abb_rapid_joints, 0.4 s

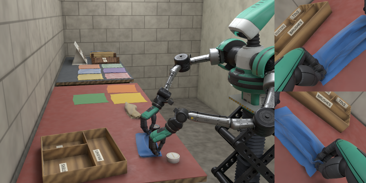R joints 84 25 -105 82 49 -42 66, 579 -11 23, -2 11 -99, 97 25 1, 0, tips 17 46 123, 23 57 126, 4 53 125, -12 49 121, -28 51 109. L joints 40 39 -41 86 46 -56 17, 586 200 22, -2 -9 -100, -97 25 0, 0, tips 12 -44 124, 21 -48 125, 3 -50 126, -13 -47 122, -27 -49 109. Torso joints 278. Base. Camera 868 1315 641, -16 -95 -28, -99 16 0
T_ROB_R: MoveAbsJ [83.6,25.2,-105.0,81.6,49.1,-42.0,66.4], vmax, fine, tool0;
T_ROB_R: g_MoveTo 0.0;
T_ROB_R: Set_thumb [16.6,45.7,122.5];
T_ROB_R: Set_index [22.5,56.6,126.3];
T_ROB_R: Set_middle [4.1,52.8,124.7];
T_ROB_R: Set_ring [-12.1,49.2,121.3];
T_ROB_R: Set_little [-28.0,51.3,109.1];
T_ROB_L: MoveAbsJ [39.9,39.3,-40.8,86.3,45.5,-55.6,16.6], vmax, fine, tool0;
T_ROB_L: g_MoveTo 0.0;
T_ROB_L: Set_thumb [12.3,-44.3,123.8];
T_ROB_L: Set_index [20.8,-48.4,125.0];
T_ROB_L: Set_middle [3.3,-50.1,125.8];
T_ROB_L: Set_ring [-12.5,-46.9,121.9];
T_ROB_L: Set_little [-27.1,-49.1,109.5];
Set_torso [278.5];
Set_base [0.0,0.0,0.0];

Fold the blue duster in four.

T_ROB_R: MoveAbsJ [84.1,24.8,-105.3,81.4,51.8,-43.0,64.1], vmax, fine, tool0;
T_ROB_R: Set_thumb [15.6,46.7,121.5];
T_ROB_R: Set_index [20.5,51.6,123.3];
T_ROB_R: Set_middle [4.1,53.8,123.7];
T_ROB_R: Set_ring [-13.1,54.2,121.3];
T_ROB_R: Set_little [-28.0,56.3,109.1];
T_ROB_L: MoveAbsJ [40.3,39.3,-41.2,86.5,45.6,-57.1,16.3], vmax, fine, tool0;
T_ROB_L: Set_thumb [15.6,-50.3,121.8];
T_ROB_L: Set_index [20.4,-46.3,124.0];
T_ROB_L: Set_middle [4.3,-49.2,124.9];
T_ROB_L: Set_ring [-12.5,-50.9,121.9];
T_ROB_L: Set_little [-28.1,-53.1,109.5];
Set_base [-0.1,-0.1,0.0];
